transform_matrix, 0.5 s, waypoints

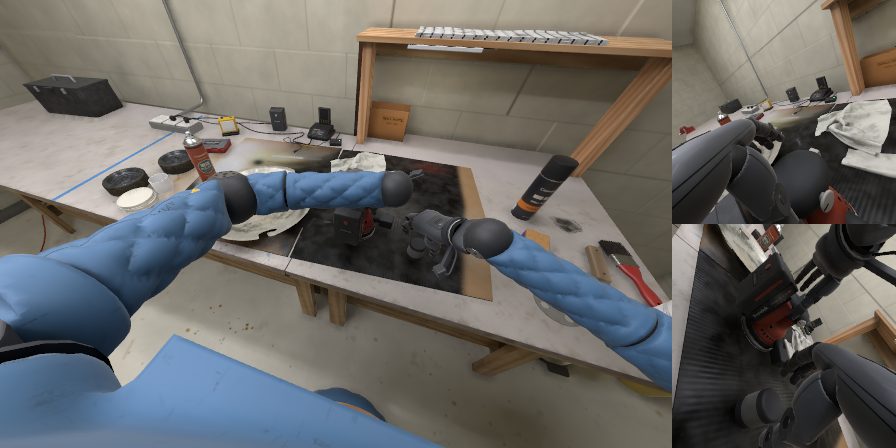R 555 -72 91, 35 -9 -93, 62 77 15, 70, tips 17 3 124, 27 89 125, 6 91 125, -13 40 66. L 617 123 150, 37 10 -92, -49 -82 -29, 96, tips 17 20 118, 30 -112 120, 6 -113 121, -19 -114 117. Camera 118 25 561, 65 22 -73, 31 -95 0
right matrix: -0.706 0.618 0.345 0.555 0.630 0.771 -0.092 -0.072 -0.323 0.152 -0.934 0.091; gripper: 0.070; thumb: 0.017 0.003 0.124; index: 0.027 0.089 0.125; middle: 0.006 0.091 0.125; ring: -0.013 0.040 0.066
left matrix: 0.786 -0.494 0.371 0.617 -0.563 -0.820 0.100 0.123 0.255 -0.287 -0.923 0.150; gripper: 0.096; thumb: 0.017 0.020 0.118; index: 0.030 -0.112 0.120; middle: 0.006 -0.113 0.121; ring: -0.019 -0.114 0.117

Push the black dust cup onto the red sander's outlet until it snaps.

right matrix: -0.706 0.617 0.348 0.562 0.630 0.772 -0.091 -0.073 -0.325 0.155 -0.933 0.052; gripper: 0.044; thumb: 0.017 0.016 0.124; index: 0.027 0.075 0.125; middle: 0.006 0.076 0.125
left matrix: 0.785 -0.494 0.373 0.622 -0.563 -0.820 0.098 0.125 0.258 -0.287 -0.923 0.121; gripper: 0.079; thumb: 0.017 0.003 0.124; index: 0.028 -0.093 0.125; middle: 0.006 -0.089 0.125; ring: -0.017 -0.091 0.121
